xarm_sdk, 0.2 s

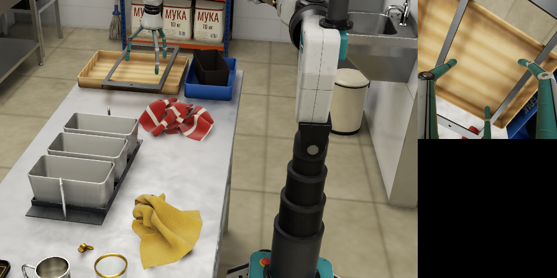R 607 -557 69, 7 0 -100, -100 0 -7, 165, tips 0 -89 200, 77 45 200, -77 44 200. Base. Camera 173 1416 926, 8 -85 -51, -99 -11 3
arm.set_servo_cartesian([607.4, -557.1, 68.8, -175.7, -0.1, -90.3])
arm.set_gripper_position(801)
arm.move_thumb(0.0, -88.8, 199.5)
arm.move_index(77.0, 44.6, 199.7)
arm.move_middle(-76.7, 44.3, 199.8)
base.move(0.0, 0.0, 0.0)

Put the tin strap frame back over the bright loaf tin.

arm.set_servo_cartesian([608.2, -556.9, 45.7, -175.6, 0.0, -90.3])
arm.set_gripper_position(799)
arm.move_thumb(0.0, -88.6, 199.6)
arm.move_index(76.6, 44.3, 199.7)
arm.move_middle(-76.6, 44.3, 199.8)
base.move(0.0, 0.1, 0.0)
